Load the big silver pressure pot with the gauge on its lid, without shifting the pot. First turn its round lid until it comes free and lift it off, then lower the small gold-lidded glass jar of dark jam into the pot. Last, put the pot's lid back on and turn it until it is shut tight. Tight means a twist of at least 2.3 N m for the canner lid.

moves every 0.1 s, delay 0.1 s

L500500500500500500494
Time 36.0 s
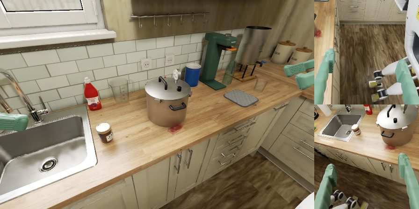C535 R588539340425558531549518586124e671535256 L452544281580556519523500403124e354540213

R497501503501500501500 L501500501499499499500
R494502508502501502500 L501501502497498497483
R487502517503502503500 L505504507495496495500
R479500526505502505500 L509507514492493492480
R474497533505502507500 L514511521490491490500
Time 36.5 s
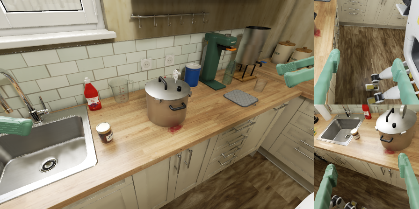C535 R583539345423554534549516585124e671537259 L454545283583553520527493404105e354542214

R473492536505502507500 L518515526489490490489
R474488536504502505500e497501537 L520517529489490490500
R474486535503502503500e495497542 L521517531489490489491
R473486535503502502500e492495544 L522518533489490489500
R473487535502502501491e489494546 L522519534489490489491
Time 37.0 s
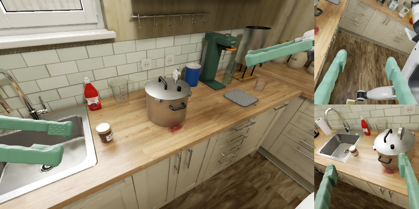C535 R568534363420545539550515585124e669538277 L464553299588540525540467415081e357555222

R473489535501502500500e485496550 L523520534489489489500
R473491535501502499482 L523520535489489490492
R473494535501502498500 L523520535489490490500
R472498535500502497491 L524521535489490489492
R471502534499502496500 L524522536489489489500
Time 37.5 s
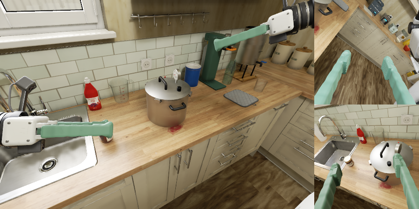C535 R553529382421545542553513584103e659536304 L477564318590528534544441432063e366570234

R471506534499502494490 L523521536489489489492
R471510532500501494500 L523522536489489490500
R472515531499501494491 L524523536489489490496
R473519530499502494500e470495529 L525523536490490489500
R474522529499502494492e473492524 L524523537490490489500
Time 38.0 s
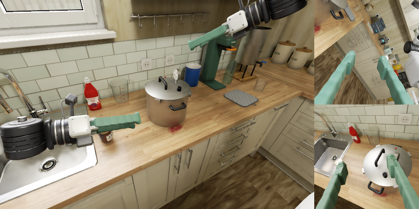C535 R537535400427554542555510583081e640536329 L489576338587518546540420455047e380585243

R475524527499502494500e474493521 L524523537489489489500
R475527526499503494492e474496519 L524523536489489489500
R476530525499502494500 L524524536489489489500
R478531524499502494492 L524525537490489490500
R479533522499502494500 L525525537490489490500
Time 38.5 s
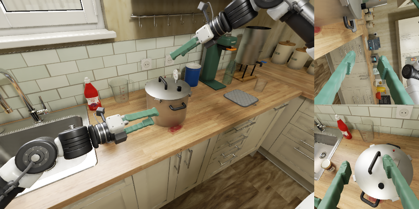C535 R523549414435564542558505581063e624533341 L502588358580511558527406480047e399599250

R479534521499502495500 L525525537489489489500
R480534519500502495500 L524524536490489489500
R482533517500502495500 L524523535491490490500
R486528513 L520518529492492492500
R490520509500501498500 L514510521494494494500
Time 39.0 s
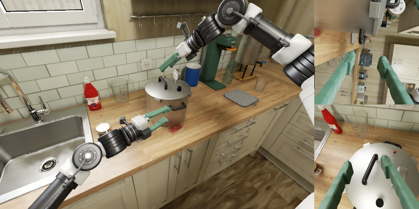C535 R511567424443570543561501579058e610536348 L515602377571507570509400501047e422606256

R495510505 L508504511497496497500
L503501503
hold
L500500500
R500500500500500500497
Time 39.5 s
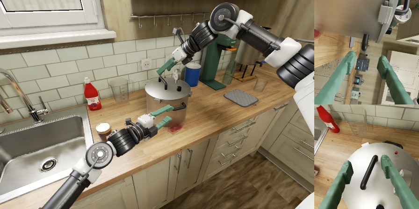C535 R509571426444571543561500579058e606538350 L518603382568507573505400505047e430606258

R500502501 L502500502
R499505501500500500493 L503500503
R497512502 L507501506
R495518503500500500497 L511503510500500500496
R495522504 L513504513
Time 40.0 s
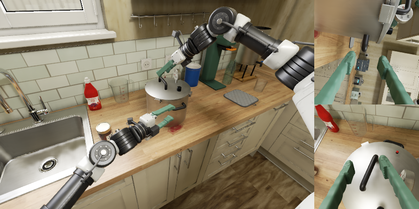C535 R508576427444571543561500579048e606540350 L521604385568507573505400505045e433605261

R495523505 L514503514
R496517503 L510502510e509490509
L504501504e497491507
Le490491506
Le489491505
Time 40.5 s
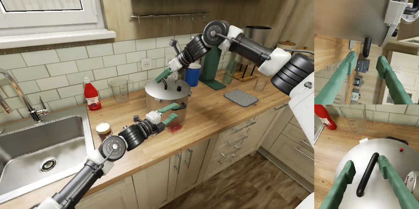C535 R506583428444571543561500579048e605543350 L525605389568507573505400505043e436600264

R500500500 Le490490505
R500503501 L501501501500500500494e493489506
R498511502 L507501506e502488509
R496517503 L510503510500500500491
R497516503 L510502509
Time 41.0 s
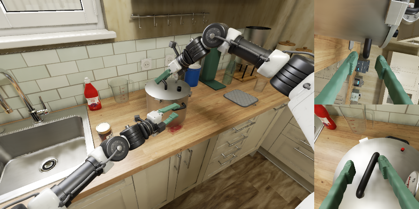C535 R506586429444571543561500579048e605544350 L527605390568507573505400505034e433595268

R497510502 L506501506
R498505501
R499503500
hold
hold
hold
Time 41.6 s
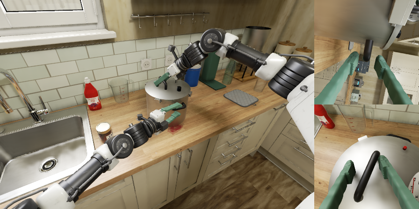C535 R505589430444571544562499579048e604546350 L529606392568507573505400505034e437593270

R499503500499500500479 L500500501500501500500
R500503501 L502501504500507500500
R502504501 L503501507500513500500
L502501506500511500500
hold
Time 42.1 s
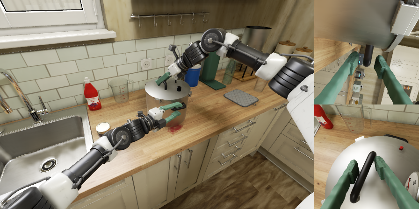C535 R506589430445571544562500578032e604546350 L530606394577507564505400504034e440587273

hold
L499499500500500500466
hold
hold
hold
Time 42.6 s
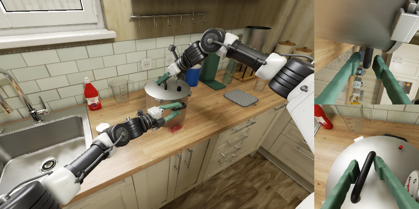C535 R506589430445571545563500578030e604546350 L530606395578507562505400504020e442584275

hold
hold
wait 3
R499507497
R499511497
R499515496500495500500
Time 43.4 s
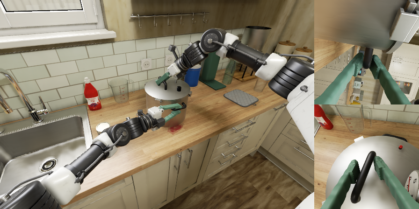C535 R506589430445571545563500578030e604546350 L530606395578507562505400504013e442584275

R499519495499491500500
R500520493499485499500
R500520491499478499500
R501520491499475499500
R504520493499474499500
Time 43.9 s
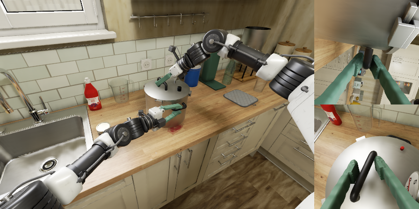C535 R505589429438570536550499587032e605547351 L531606395578507563505400504013e443584276

R505520493498474499500
R506520493498474499500
R506520493498474499500
R507520494499474499500
R507519495499477499500
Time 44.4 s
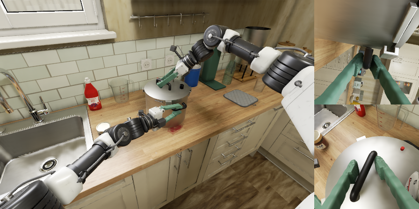C535 R506589425429570512516499599033e599542353 L531606395578507563505400504013e443584276

R507519496499482499500
R507520497498484499500
R507519497498483499500
R506518498499484499500
R507516500501485498500 L495500502500500500500
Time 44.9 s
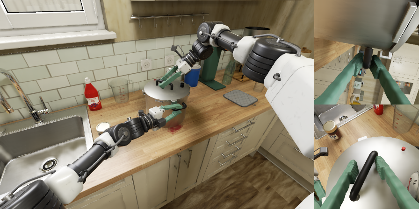C535 R507589424428569495494501600036e581534356 L531607396578507563506400504013e444584277

R506513501502485498500e471495499
R506511501502485498500e480497499 L493500503
R506507501501485499500
R506502500500484500500
R506498498500486500500
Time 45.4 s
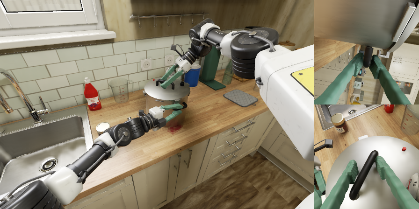C535 R508589422431571486479500598036e568529354 L531606395578507563506400504013e443584276

R505497497 L494500499
hold
hold
R505497498500490502500
R506497496500487502500
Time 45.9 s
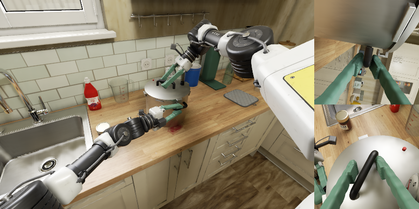C535 R509589422433571481474501597036e566528354 L531606395578507562506400504013e443584275

R505499496501489501500
hold
hold
hold
hold
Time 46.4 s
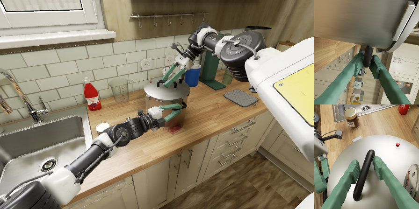C535 R510589421434571474463500593027e564531354 L530607395578507563506400504013e442584275

R500500500500500500500 L500500500
hold
hold
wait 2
R500500500500503501507
R502500500499507502504e520488501
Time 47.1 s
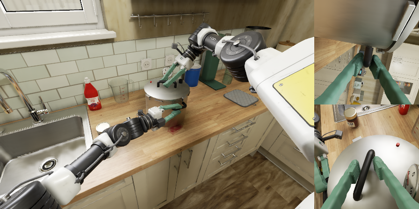C535 R510589421434571474464500593027e564531354 L530606395578507563506400504013e442584275

R504499499499510503500
R505500498499511504496e540493499
R505501498499511504500e549501498
R506502499499512503500e553510495
R505502499499512503495e553515493
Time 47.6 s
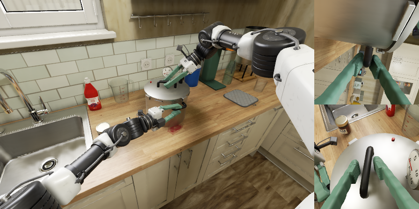C535 R512589421426566487482500598028e582528354 L530607395578507563506400504013e442584275

R504502500499513504500
R503503501500513505500
R503505501500511504500
R502505501499507503500
R501505501499504501477 L499500500
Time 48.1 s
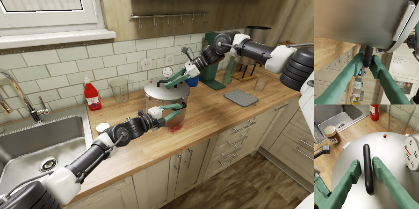C535 R514589421420560504504499600023e607538349 L530606395578507563506400504013e442584275

hold
hold
L500500500
hold
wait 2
R500500498499501500500
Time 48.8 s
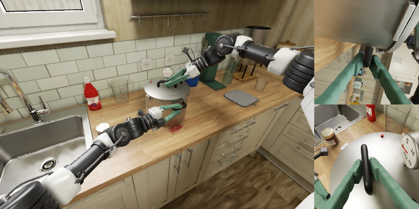C535 R514589421420560506506499600011e610539348 L530606394578507563506400504013e442584275

R500493500499503500500
R500485501499505500500
R499476503500507501500
R498474502500508501500
R497472501500507501500
